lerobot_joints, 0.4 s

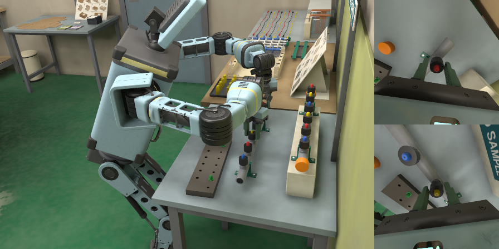R joints 117 45 -90 112 -89 90 -162, 465 -192 102, 1 0 -100, 77 -64 1, 39. L joints 118 16 -93 81 93 -89 163, 544 50 103, 0 1 -100, 99 14 0, 39. Torso joints 419. Base. Camera 295 -1405 855, -6 87 -49, 100 2 -8
{"right_j1.pos": 116.6, "right_j2.pos": 44.6, "right_j3.pos": -90.1, "right_j4.pos": 112.0, "right_j5.pos": -89.2, "right_j6.pos": 90.4, "right_j7.pos": -162.5, "right_grip.pos": 35, "left_j1.pos": 118.5, "left_j2.pos": 16.0, "left_j3.pos": -93.1, "left_j4.pos": 81.2, "left_j5.pos": 93.3, "left_j6.pos": -88.6, "left_j7.pos": 162.9, "left_grip.pos": 36, "t1.pos": 419.2, "forward.pos": 0.0, "left.pos": 0.0, "turn_left.pos": 0.0}

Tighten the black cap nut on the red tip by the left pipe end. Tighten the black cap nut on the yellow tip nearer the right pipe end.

{"right_j1.pos": 117.1, "right_j2.pos": 44.5, "right_j3.pos": -90.6, "right_j4.pos": 111.9, "right_j5.pos": -88.8, "right_j6.pos": 90.2, "right_j7.pos": -141.6, "right_grip.pos": 20, "left_j1.pos": 117.8, "left_j2.pos": 16.0, "left_j3.pos": -92.1, "left_j4.pos": 81.1, "left_j5.pos": 92.4, "left_j6.pos": -89.2, "left_j7.pos": 141.9, "left_grip.pos": 20, "t1.pos": 419.5, "forward.pos": 0.1, "left.pos": 0.0, "turn_left.pos": 0.0}
